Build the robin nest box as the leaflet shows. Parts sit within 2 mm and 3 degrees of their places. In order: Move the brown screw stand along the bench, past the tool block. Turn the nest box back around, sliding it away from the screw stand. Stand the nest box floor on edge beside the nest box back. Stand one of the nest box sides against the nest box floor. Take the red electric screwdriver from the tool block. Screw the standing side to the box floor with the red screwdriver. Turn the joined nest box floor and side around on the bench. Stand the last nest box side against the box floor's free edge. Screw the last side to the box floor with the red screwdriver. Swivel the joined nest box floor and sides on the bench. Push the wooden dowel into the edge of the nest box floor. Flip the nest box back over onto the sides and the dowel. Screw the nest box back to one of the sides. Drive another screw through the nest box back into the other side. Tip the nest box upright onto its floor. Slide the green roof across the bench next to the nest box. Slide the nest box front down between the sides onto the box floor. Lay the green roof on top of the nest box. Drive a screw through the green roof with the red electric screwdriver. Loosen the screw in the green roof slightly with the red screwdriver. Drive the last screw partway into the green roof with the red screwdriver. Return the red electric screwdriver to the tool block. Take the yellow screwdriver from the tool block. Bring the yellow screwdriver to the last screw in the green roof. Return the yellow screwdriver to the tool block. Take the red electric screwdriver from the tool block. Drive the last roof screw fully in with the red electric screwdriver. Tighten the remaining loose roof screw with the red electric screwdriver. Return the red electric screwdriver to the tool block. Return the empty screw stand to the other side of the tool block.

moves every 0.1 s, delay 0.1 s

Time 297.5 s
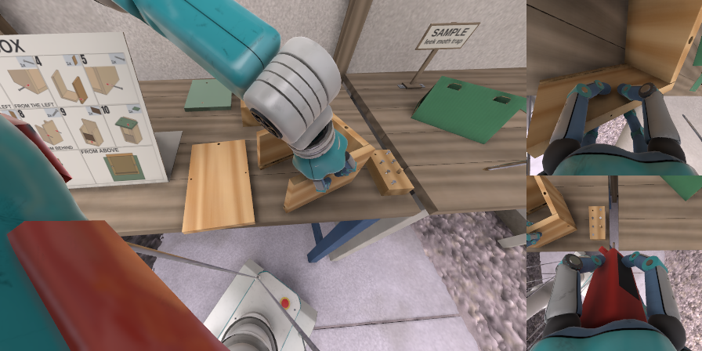C556 R597530278497590543573531439034t500475622i522500622m500523622r475500622e623493188 L532571299548586519525466591020t500516622i517500623m500482623r482500623e452503331 E535555

Ri454501452m498452450r550501448 Lt500504500i505500500m500496500r497500500
Ri454501452m498452450r550501448 Lt500514500i515500500m500486500r487500500
Ri454501452m498452450r550501448 Lt500518500i516500500m500482499r483500500
Ri454501452m498452450r550501448 Lt500513500i512500500m500488500r488500500
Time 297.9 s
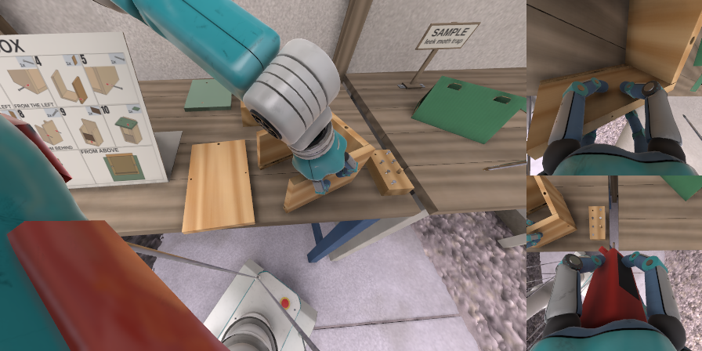C556 R597530278497590543573531439034t500475622i522500622m500523622r475500622e623493188 L532571299548586519526466591038t500526623i526500623m500474623r475500623e452504331 E535555

Ri454501452m498452450r550501448 Lt500505500
Ri454501452m498452450r550501448
Ri454501452m498452450r550501448
Ri454501452m498452450r550501448
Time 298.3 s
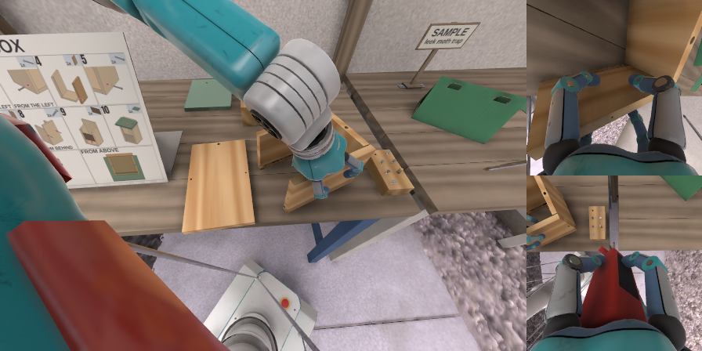C556 R597530278497590543573531439034t500475622i522500622m500523622r475500622e623493188 L532571299548586519526466591056t500535623i534500623m500465623r466500623e452504331 E535555

Ri454501452m498452450r550501448
Ri454501452m498452450r550501448
Ri454501452m498452450r550501448
Ri454501452m498452450r550501448
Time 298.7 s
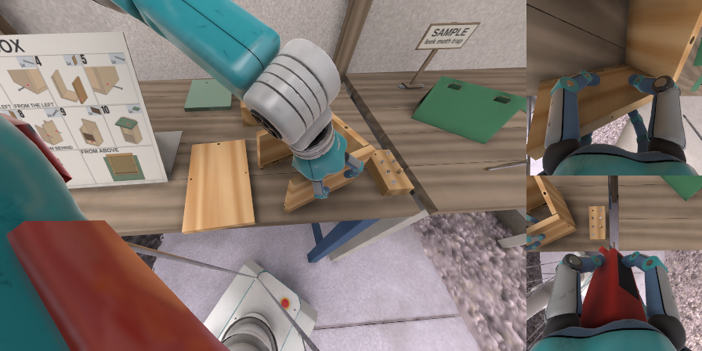C556 R597530278497590543573531439034t500475622i522500622m500523622r475500622e623493188 L532571299548586519526466591056t500534623i534500623m500465623r466500623e452504331 E535555

Ri454501452m498452450r550501448
Ri454501452m498452450r550501448 L499498499
Ri454501452m498452450r550501448 L497495499
Ri454501452m498452450r550501448 L495490498
